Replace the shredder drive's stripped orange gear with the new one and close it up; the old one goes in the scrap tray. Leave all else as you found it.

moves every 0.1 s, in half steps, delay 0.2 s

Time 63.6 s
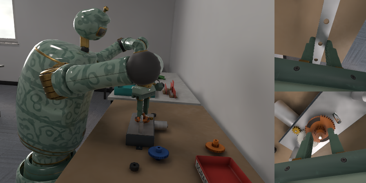C514 R512576453500600500440500420034e507517381 L507558526500600500400500508024e477505593

R500498498500500500466
hold
hold
R498500500
hold
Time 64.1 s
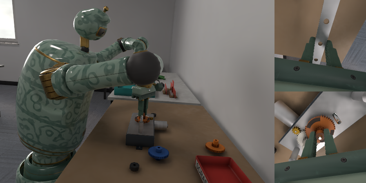C514 R512576453500600500440500420018e507517381 L507558526500600500400500508024e477505593

hold
R500474500
R500450500
R500438500
R500438498
R508444488500502500500
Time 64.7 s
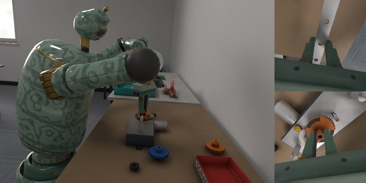C514 R512573453500600500440500420018e506515381 L507558526500600500400500508024e477505593

R518454475
R535478454500508500500
R552500433498514498500
R560512421498514498500
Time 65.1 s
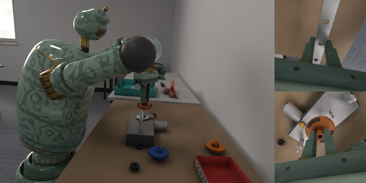C514 R514559450500600500439500420018e503508379 L507558526500600499400500508024e477505593

R559514419500514500500
R561514419500514500500
R561514419498514498500
R561514417498514498500
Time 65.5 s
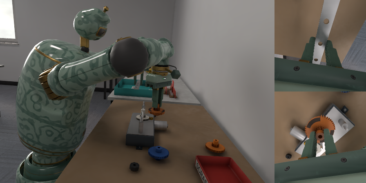C514 R527561434500600501431500427018e497511368 L507558526500600499400500508024e477505593

R561514417498514498500
R561514419500512498500
R561514419500514498500
R563514416498514498500
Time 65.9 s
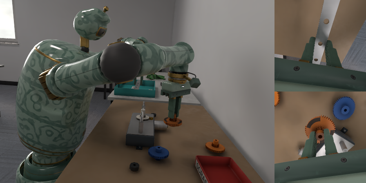C514 R540564417500600500424500435018e493513362 L507558526500600500400500508024e477505593

R563514416498514498500
R563514418498514498500
R563514418498514498500
R561516419498514498500
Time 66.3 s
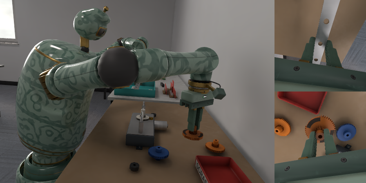C514 R554567399500600501418500443018e492516360 L507558526500600500400500508024e477505593

R558518423498516498500
R543528442
R527536467
R512526486
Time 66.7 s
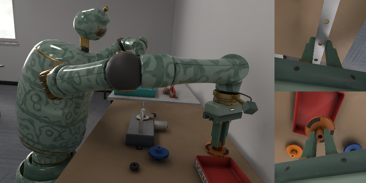C514 R566570383500600500413500451018e497519364 L507558526500600500400500508024e477505593

hold
hold
hold
R499512508
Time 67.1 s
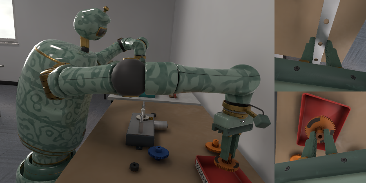C514 R571576377500600500411500454018e499522366 L507558526500600500400500508024e477505593

R499528516
R498536512
R499538504
R498538500
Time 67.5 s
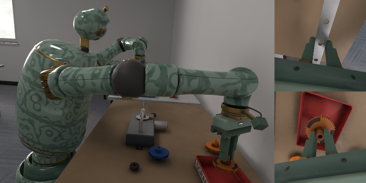C514 R571579378500600500411500454018e499523366 L507558526500600500400500508024e477505593

R498534500
R498520500
hold
hold
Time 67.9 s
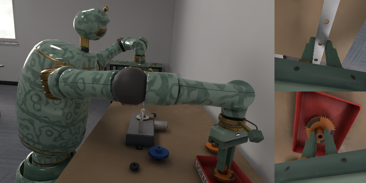C514 R571588379500600500411500454018e500527365 L507558526500600500400500508024e477505593

hold
R498504500500500500517
hold
hold
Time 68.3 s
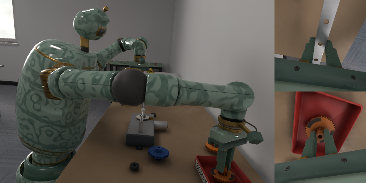C514 R571588379500600500411500454020e500528365 L507558526500600500400500508024e477505593

hold
R499478504
R501446508
R510438533
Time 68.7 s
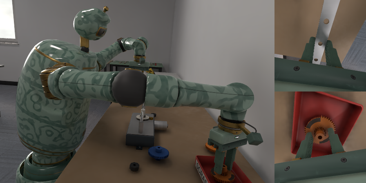C514 R571589379500600500411500454035e500528365 L507558526500600500400500508024e477505593

R518458570
R526482597
R530492607
R528494607
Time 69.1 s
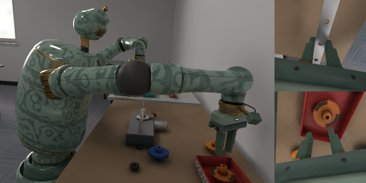C514 R574578390500600500411500454035e502523370 L507558526500600500400500508024e477504593

R528494607
R524500597
R519508578
R512510547
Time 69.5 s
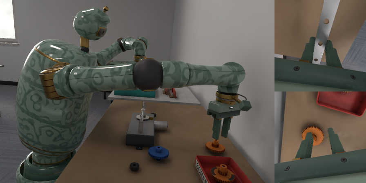C514 R580577413500600500411500454035e511523387 L507558526500600500400500508024e477504593

R505504519
hold
hold
R498516500
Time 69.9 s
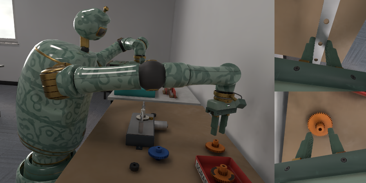C514 R582579422500600500411500454035e514525398 L507558526500600500400500508024e477505593

R498530502
R498532502
R500526500
R498524500
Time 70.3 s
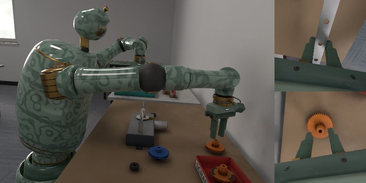C514 R582583422500600500411500454035e514527397 L507558526500600500400500508024e477505593

R498520500
R500512500
hold
hold
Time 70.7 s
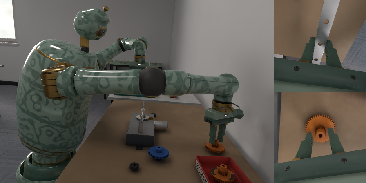C514 R582588422500600500411500454035e515529397 L507558526500600500400500508024e477505593

R498498498500500500466
hold
hold
hold
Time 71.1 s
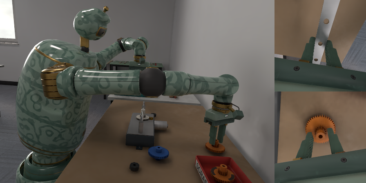C514 R582589422500600500411500454020e515530397 L507558526500600500400500508024e477505593

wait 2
R481476509500494500500
R461454519500486500500
R434448529502474500500
R413456537502464500500
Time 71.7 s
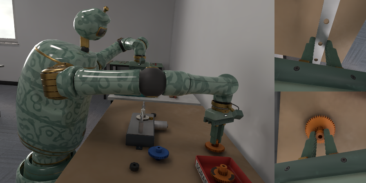C514 R581587423500600500412500452018e514528395 L507558526500600500400500508024e477505593

R405460540500462502500
R404460542500462502500
R404460544500460502500
R404460542501460504500
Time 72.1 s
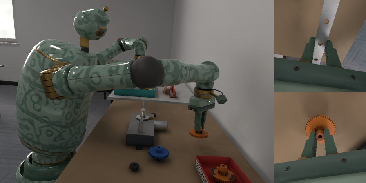C514 R565577430501600500426501433018e509520383 L507558526500600499400500508024e477505593

R404460542501462504500
R406460542500462502500
R404460542500460502500
R404460542500460502500
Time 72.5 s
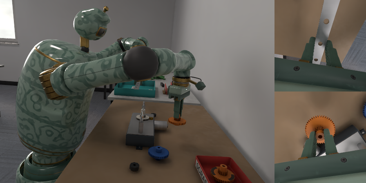C514 R544569439501600500448500415018e505514378 L507558526500600499400500508024e477505593

R406460542500458502500
R410466541502458502500
R428490532502470502500
R451512522500484502500
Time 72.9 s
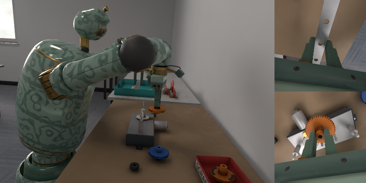C514 R524561448501600500476500403018e502507379 L507558526500600500400500508024e477505593

R474514513
hold
hold
hold
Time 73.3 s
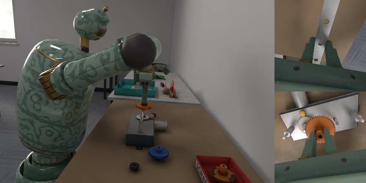C514 R513562453500600500491500400018e503507381 L507558526500600500400500508024e477505593

R498506498500498500500
R496514499500494500500
R496516499
R498514500
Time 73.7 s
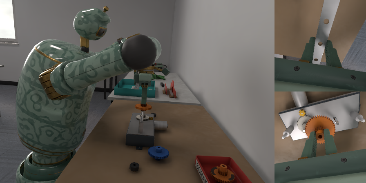C514 R513563453500600500492500400018e503507381 L507558526500600500400500508024e477505593

R498508500
hold
hold
hold
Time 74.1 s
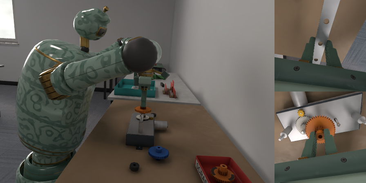C514 R512565453500600500493500400018e504509381 L507558526500600500400500508024e477505593

R500516500
R498536500
R498542500
R498538500
R498530500
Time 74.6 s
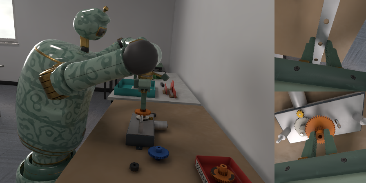C514 R512568453500600500493500400018e505511381 L507558526500600500400500508024e477505593

R498522498
R498510498
R498502500
hold
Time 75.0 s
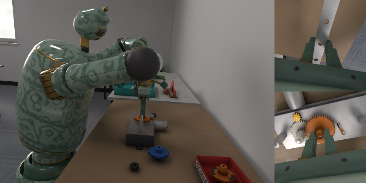C514 R512576453500600500493500400018e506515381 L507558526500600500400500508024e477505593

hold
R498502500500500500516
hold
hold
hold
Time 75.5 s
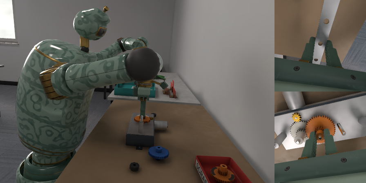C514 R512577453501600500493500400023e506515381 L507558526500600500400500508024e477505593

R500480498
R500450498
R504428487
R509420466
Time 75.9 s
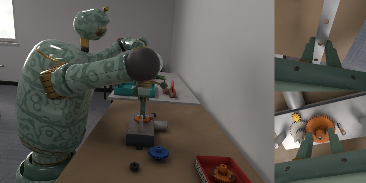C514 R512576453500600500493500400034e506515381 L507558526500600500400500508024e477505593

R514440441500506500504
R521476419500516500500
R523508409500520500500
R523528407498518500500
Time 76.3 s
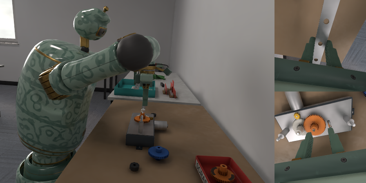C514 R514561446501600500492500400038e500507374 L507558527500600499400500508024e477505593

R521538409498516500500
R521544409498516500500
R523546409498516500500
R524544411498516500500
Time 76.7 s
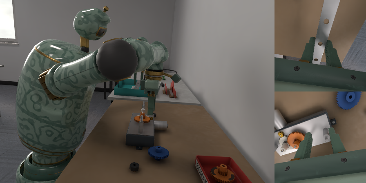C514 R520565426500600501478501402038e490513359 L507558526500600499400500508024e477505593

R519544422500512500500
R514542441500510498500
R508530464498506498500
R502512486
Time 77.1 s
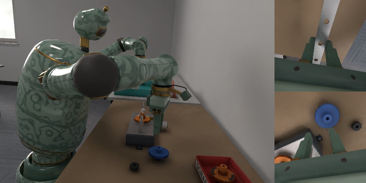C514 R525575407500600501467501405038e481520349 L507558526500600499400500508024e477505593

hold
hold
R498516500
R498532502
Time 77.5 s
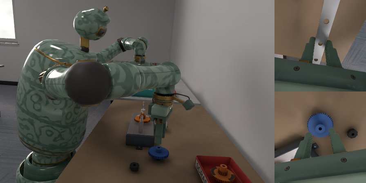C514 R526579403500600500465500406038e479522347 L507558526500600500400500508024e477505593

R498534500
R498526500
R498522500
R498522500
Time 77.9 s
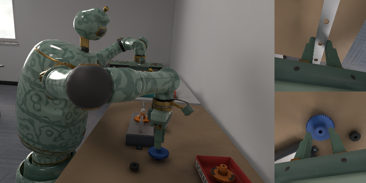C514 R526584403500600500465500406038e479524347 L507558526500600500400500508024e477505593

R498514500
hold
hold
R500498500500500500462
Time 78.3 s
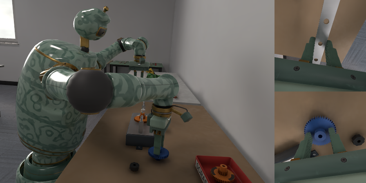C514 R526589403500600500465500406038e480526347 L507558526500600500400500508024e477505593

hold
hold
hold
hold
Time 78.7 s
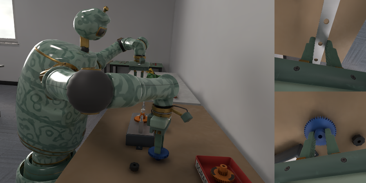C514 R526589403500600500465500406023e480526347 L507558526500600500400500508024e477505593

hold
R498468500
R499436504
R496414511
R493408519e504454512
R488408535500498500500e507450519
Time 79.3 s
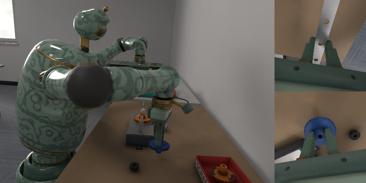C514 R526582403500600500465500406023e479524347 L507558526500600500400500508024e477505593

R482416550500492500500
R476432565500486502500
R470448578500480502500
R467464585500478500500
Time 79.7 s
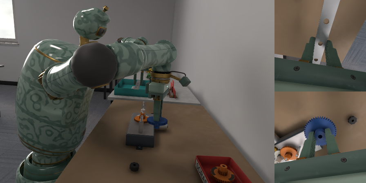C514 R522561412501600500469500405023e481514351 L507558526500600500400500508024e477504593

R466476589500480500500
R466494591502480500500
R468512586502480500500
R475532559
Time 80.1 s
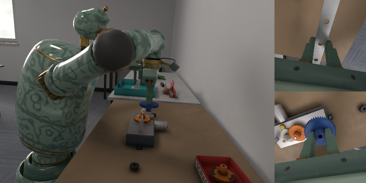C514 R515554431500600499484499401023e489506362 L507558526500600500400500508024e477504593

R487542529502496502500
R495530509
hold
hold
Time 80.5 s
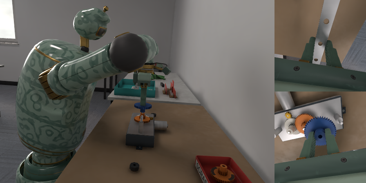C514 R511561441500600500491500400023e497508370 L507558526500600500400500508024e477504593

hold
R500506500500504500500
R500516500500508498500
R498518500
R498514498500502500500
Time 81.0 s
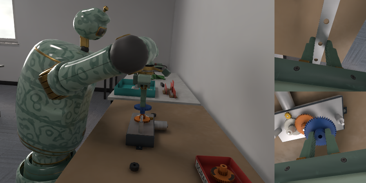C514 R511562441500600500490500400023e498509370 L507558526500600500400500508024e477504593

hold
hold
hold
R498518500
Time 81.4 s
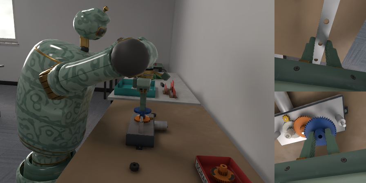C514 R511565441500600500488500401023e498511370 L507558526500600500400500508024e477504593

R498536500
R498542500
R498538500
R498530500
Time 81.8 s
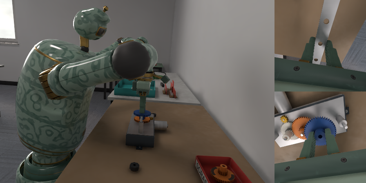C514 R511569441500600500488500401023e499513370 L507558526500600500400500508024e477504593

R498522498
hold
R498502500
hold
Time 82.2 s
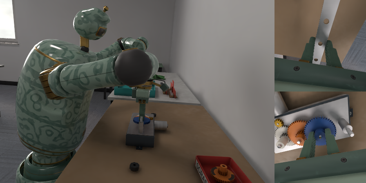C514 R511576441500600500488500401023e501516370 L507558526500600500400500508024e477504593

hold
R498502500500500500516
hold
hold
hold
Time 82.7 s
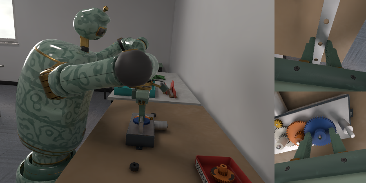C514 R511577441500600500487500401039e501517370 L507558526500600500400500508024e477504593

R500480500 L499500482
R500450500 L504502449
R500424490 L505502418
R498412476 L506504402
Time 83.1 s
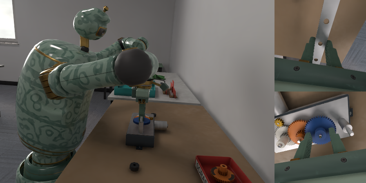C514 R511575442500600500488500401039e500516370 L507558525500600500400500508024e478504592

R494424454500504500506 L507506393
R492458426500510500500 L506506390
R489494411500516500500 L506504390
R488524407500520500500 L506504390
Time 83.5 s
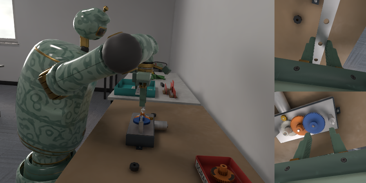C514 R511559436501600500486500401041e494508366 L508559505500600500400500507024e492500575

R489544409498520500500 L508506391e535492395
R487554413498518502500 L508506391e527496396
R488556417498516500500 L506504391
R490558416500514500500 L506504390
